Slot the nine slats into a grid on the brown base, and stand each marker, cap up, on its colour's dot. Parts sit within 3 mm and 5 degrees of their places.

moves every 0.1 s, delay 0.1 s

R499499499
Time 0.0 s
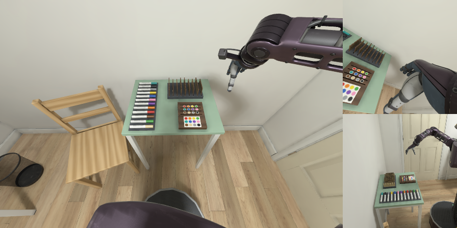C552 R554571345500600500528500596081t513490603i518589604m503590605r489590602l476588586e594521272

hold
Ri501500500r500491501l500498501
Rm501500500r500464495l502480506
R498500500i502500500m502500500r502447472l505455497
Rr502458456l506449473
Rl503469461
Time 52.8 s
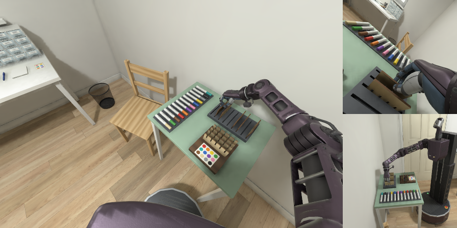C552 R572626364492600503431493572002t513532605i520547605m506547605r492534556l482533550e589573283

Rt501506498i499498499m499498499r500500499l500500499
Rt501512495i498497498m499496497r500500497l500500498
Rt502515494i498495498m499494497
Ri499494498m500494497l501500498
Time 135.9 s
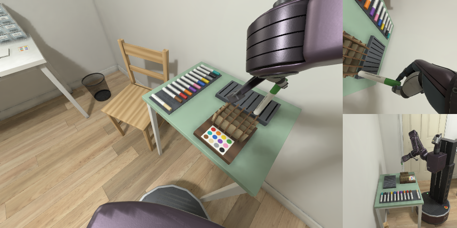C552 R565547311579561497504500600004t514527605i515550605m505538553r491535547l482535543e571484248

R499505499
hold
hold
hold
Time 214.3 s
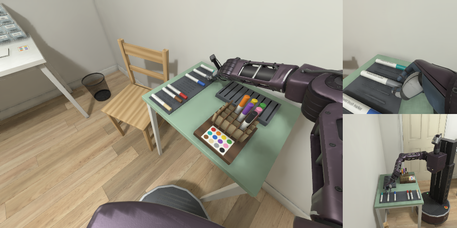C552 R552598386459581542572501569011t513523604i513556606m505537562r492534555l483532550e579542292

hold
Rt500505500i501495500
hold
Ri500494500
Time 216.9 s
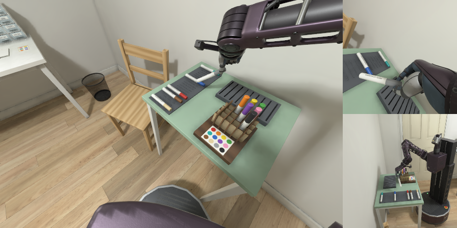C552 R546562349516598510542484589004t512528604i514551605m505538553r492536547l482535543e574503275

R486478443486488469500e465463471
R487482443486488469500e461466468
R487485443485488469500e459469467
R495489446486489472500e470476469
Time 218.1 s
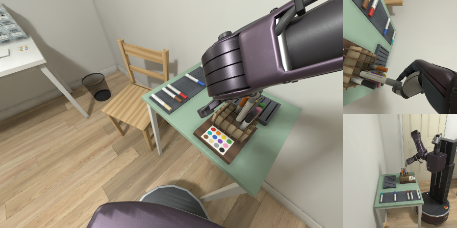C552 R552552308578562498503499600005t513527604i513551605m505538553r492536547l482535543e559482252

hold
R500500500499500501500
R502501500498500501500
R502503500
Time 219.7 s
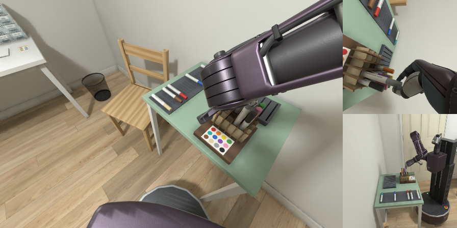C552 R553558308578563496504501600004t513527604i513552605m506537555r492536548l482534544e559483257

R499502500501500500500
R499504500502500500500
hold
R499501500501500500500
hold
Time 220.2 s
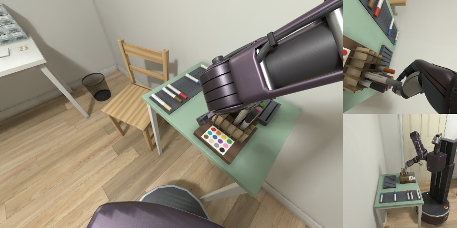C552 R553559308578563498504500600004t513527604i513552605m506537555r492536548l482534544e559484258

hold
R499507500e495501504
R499514500
R499519500
R499518500
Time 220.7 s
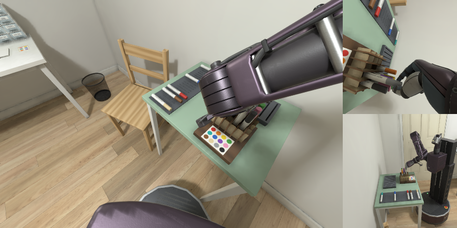C552 R553561308578563498504499600004t513527604i513552605m506537555r492536548l482534544e558484259

R499516500e491504512
R499513500e489502508
R499509500e487499504
R499506500t501505499i500495499e489499501
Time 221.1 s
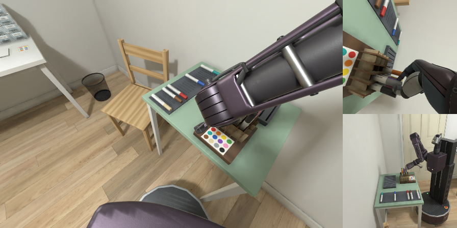C552 R553568308578563498504499600004t513527604i513552605m506537555r492536548l482534544e553486264

Rt500502500i500498500e493498500
Rt500499500i500501500
Rt500497500i500503500
hold
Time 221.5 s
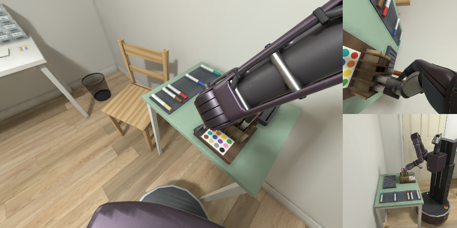C552 R553569308578563498504499600006t512527605i513553606m506537555r492536548l482534544e552486264

hold
Rt500498500m500499502r500499502l500500501
Rm500500504r500498503l500500503
Rm500500503r500499502l500499502
Rm500500502r500500502
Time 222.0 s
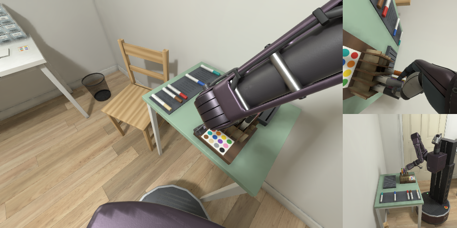C552 R553569308578563498504499600010t512524604i513555605m506536557r492535550l482534546e552486264

Rm500500502r500500502l500500501
Rl500500501
Rm500500502r500500502l500500501
Rm500500502l500500501
R497494501501501501500r500500502l500500501
R493482503501501502500m500500502l500500501
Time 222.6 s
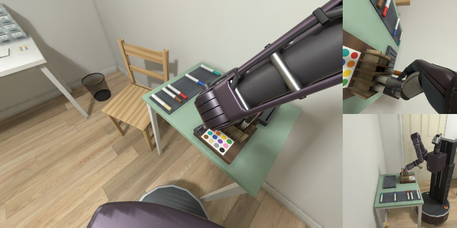C552 R553569308578563498504499600010t512523604i513555605m506536561r492534554l482533548e552486264

R491476513504503508500l500500501
R491478528508507517500l501499502
R493485542511511525500
R495489549513513529500
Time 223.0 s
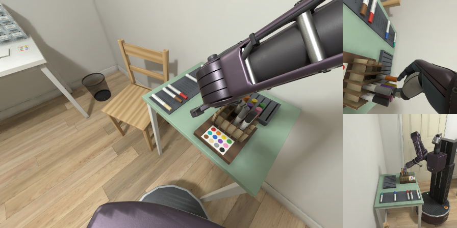C552 R549561317564577498513492599010t512523604i513555605m506536562r492534555l482532550e558485261

R495493550513513530500e532520515
R495497549514513530500e532525519
R495504549514512530500e527527522
R495511549515512530500e523528523
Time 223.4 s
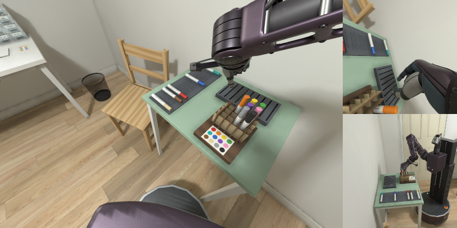C552 R547560333535594502531486594010t512523604i513555605m506536562r492534555l483532550e567490265

R494518548515513530500e525536527
R494526548514513530500
R495534548514513531500
R494540548515513530500
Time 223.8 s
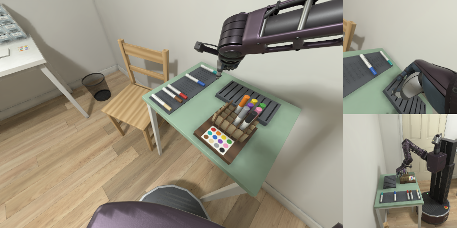C552 R544568351499599516552487584010t512523604i513555605m506536562r492534555l483532550e575503275

R493544546515513530500
R492546545514512529500
R494544537512510525500e503549522
R495540525508507517500
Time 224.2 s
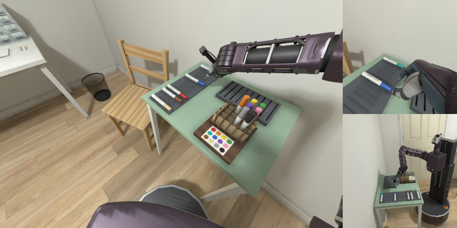C552 R541583370467587535569496573010t512523604i513555605m506536562r492534555l483532550e579521285

R496529512505504509500
R496516504
R498505500
hold
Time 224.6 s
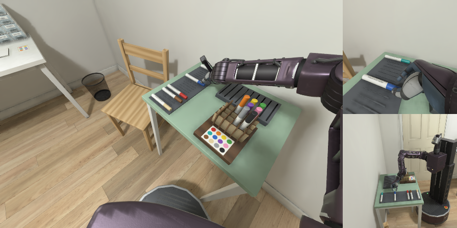C552 R540593375459581542572501569010t512523604i513555605m506536562r492534555l483532550e579533290

hold
hold
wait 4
R498505499
R498511499
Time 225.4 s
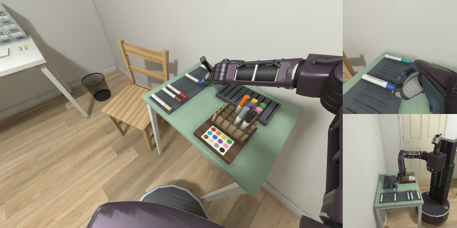C552 R540593375459581542572501569010t512523604i513555605m506536562r492534555l483532550e579533290

R499515499
R499513499
R499508499
hold
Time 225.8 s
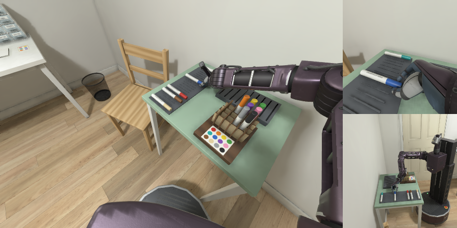C552 R540598374459581542572501569010t512523604i513555605m506536562r492534555l483532550e580537291

hold
Rt500505500i500495500
hold
Rt500505500i500494500
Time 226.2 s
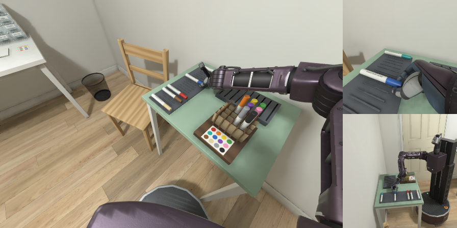C552 R540598374459581542572501569006t512526605i513553606m506536562r492534555l483532550e580537291

Rt500501500i500498500
Rt500506498i501493498m500501499l500501499
Rt501511496i502487495m500500498r500500498l500500498
Rt502515495i503484494m500500497
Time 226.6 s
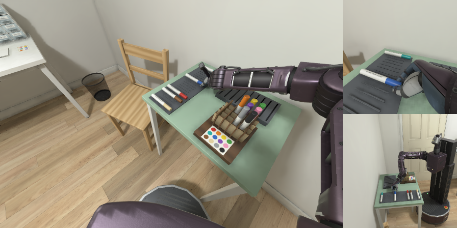C552 R540598374459581542572501569004t512527604i513551606m506537562r492534555l482533550e580537291

Rr500500498l501500498
Rt501515495m500500497r500500498l501500498
Rm500500497r499500498
Rr499500498l500500498
Rm500500497r500500498l500500498
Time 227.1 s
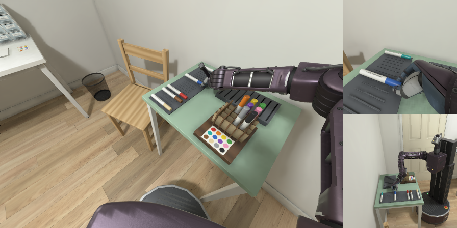C552 R540598374459581542572500569003t513527604i514551605m506536557r491534551l483533547e580537291

R499492499
R499479498500499499500m500500498r500500498l500500498
R500464490497497493500
R500453477493493484500t502515495m500501498r500501498l500501499
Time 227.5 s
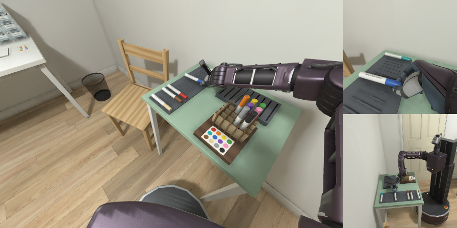C552 R540594374460581542572500570003t512528604i514551605m506537555r492534549l482533545e580535290

R500448465489489475500
R500448460486487471500
R501450458485487469500e485446477
R500453458485487469500t503515495r499501499l500501499e482450476
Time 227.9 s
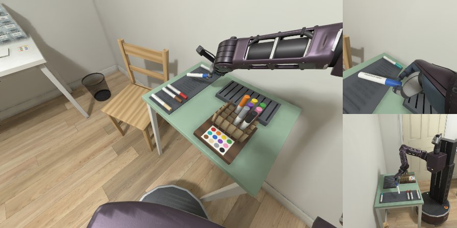C552 R542574359487596523558489581004t512528604i514551605m506538553r492535548l482534544e577513282

R500457457485486468500e481456475
R500462457485486469500e481463476
R500467456485487468500e476463475
R500472456485487469500e471463473
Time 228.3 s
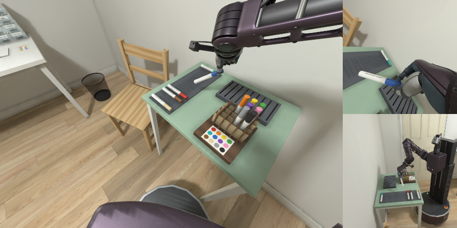C552 R544559343523597507537485592004t513528604i514551605m506538553r491536547l482534543e570498272

R500477456485487468500e471467474
R500481456485487468500
R501485457486487469500
R503488457486487469500e472477473
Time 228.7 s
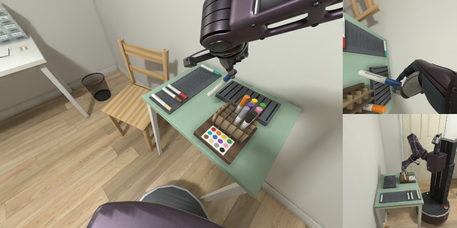C552 R545552329556583499518490598004t513528604i514551605m506538553r491536547l482534543e563489265

R510495464488489475500e477481475
R517503475491493483500e490489483
R519509487495497492500
hold
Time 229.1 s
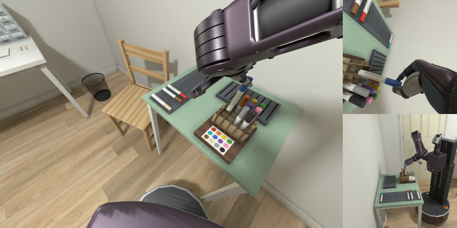C552 R551550317577563497504499600004t513528604i514551605m506538553r491536547l482534543e556482257

hold
hold
hold
R500500500
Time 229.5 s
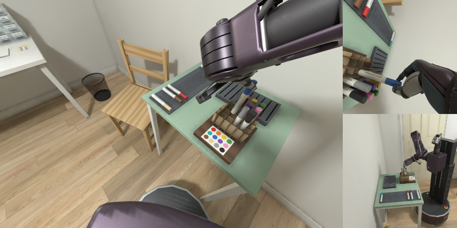C552 R553552316578563497504500600004t513528604i514551605m506538553r491536547l482534543e558483256

R501500500502500497500
R502500500503500495500
R501502499
R500504500501500498500
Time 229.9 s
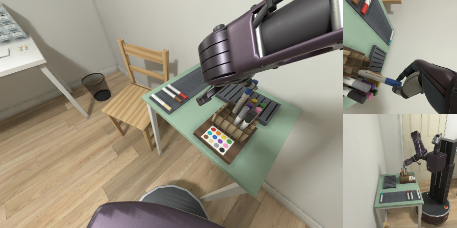C552 R553552316580560498504498600004t513528604i514551605m506538553r491536547l482534543e556483257

R499506500
R499507500
R499507500
R499507500
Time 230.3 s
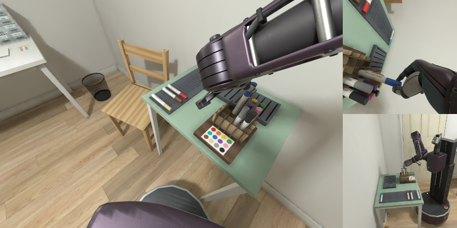C552 R553554316581559499504497600004t513528604i514551605m506538553r491536547l482534543e556483258

R499506500
R499506499
R499506499
R499506500
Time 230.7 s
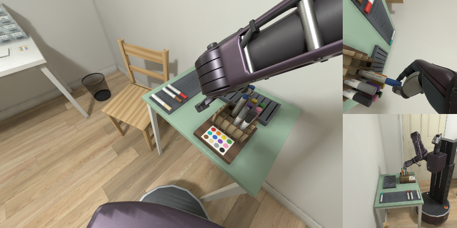C552 R553557316581559499504497600004t513528604i514551605m506538553r491536547l482534543e555484260

R499504500
hold
hold
hold
R499508500
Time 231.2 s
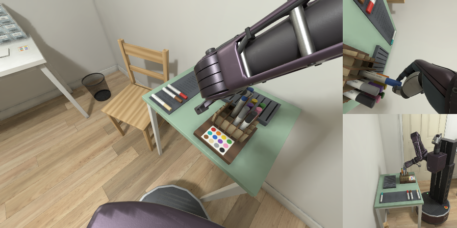C552 R553558316581559499504497600004t513528604i514551605m506538553r491536547l482534543e555484261

R499515501
R498521501
R498521500e491508515
R498518499
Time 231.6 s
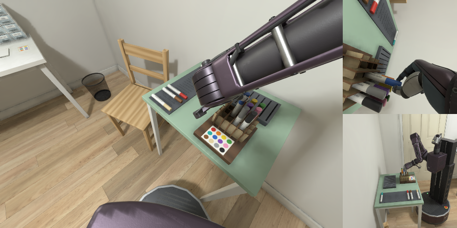C552 R553563316581559499504497600004t513528604i514551605m506538553r491536547l482534543e554486265

R499514499
R499509500
R499506500t502511496i501489496
R499503500t501504499i500496499
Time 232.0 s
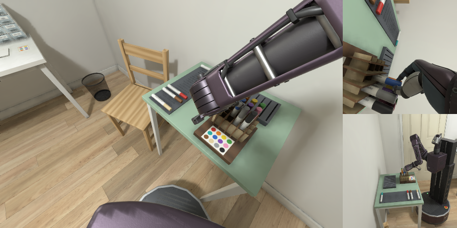C552 R553568316581559499504498600004t513528604i514551605m506538553r491536547l482534543e551489269

Rt500499500i500501500
Rt500497500i501503500
Rt500496500i500503500
hold
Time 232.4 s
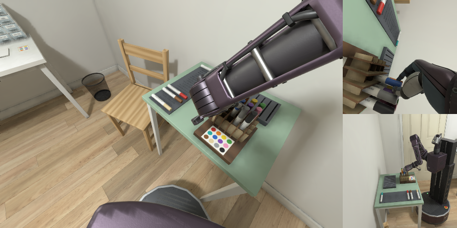C552 R553569316581559499504497600009t513524604i514554606m506538553r491536547l482534543e551489269

Rt500499500i500502500m500499503r500500501l500500501
Ri500502500m500499506r501497503l500499503
Rm500499506r500498505l501498504
Ri499500500m499500505r500499503l501499504
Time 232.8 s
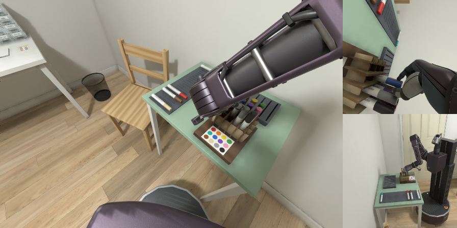C552 R553569316581559499504498600010t513523604i513556606m506536558r492533550l482533546e551489269

Rm499500504r500500502l500500503
Rt500499500m500500502r500500502l500500502
Rm500500502
Rr500500502l500500501
R497494501r500500502l500500501
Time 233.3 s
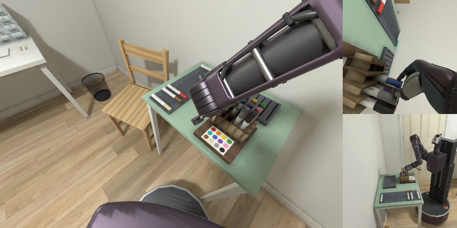C552 R553569316581559499504497600011t513523604i513556606m505536562r492533553l482533549e551489269

R492483502501501502500
R486482508504504508500
R481493515508508518500
R478507522511510526500
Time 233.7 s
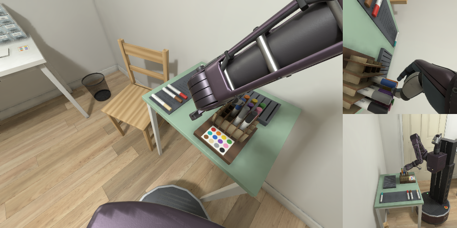C552 R551565317579562498505496600011t513522604i513556606m505536562r492533555l482533550e552487267

R477514525513511530500e513512514
R477516526514512531500e512514515
R478516525514512530500
R478516525514512530500
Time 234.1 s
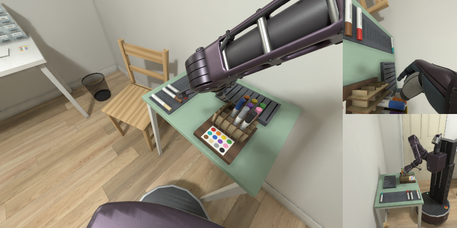C552 R542569326552586500523486596011t513522604i513556606m505536562r492533555l482533550e556491271

R478517524513512530500
R478517524513512531500e523528520
R477518524514512531500e523532521
R478518524514512531500
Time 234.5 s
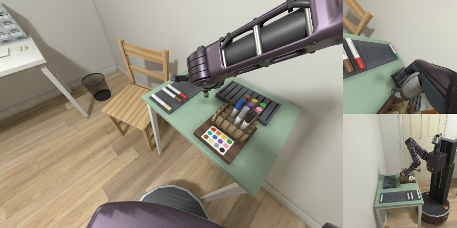C552 R532576335515598510544484588011t513522604i513556606m505536562r492533555l482533550e562499278

R478519523514512530500e519537520
R477519523514512530500e519543521
R478520523514512530500
R481522520512510526500
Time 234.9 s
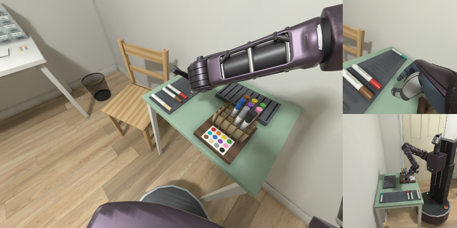C552 R523583345480594528563491577011t513522604i513556606m505536562r492533555l482533550e570513286

R485526513509507519500
R491523507505504511500
R495514502
hold
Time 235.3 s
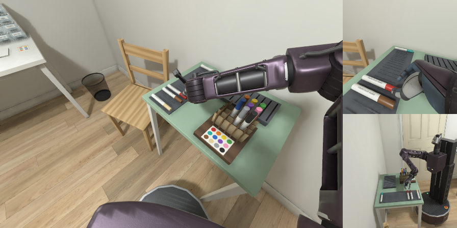C552 R516592352459581542572501569011t513522604i513556606m505536562r492533555l482533550e572528292

hold
hold
R500506500
R500512500501500499500
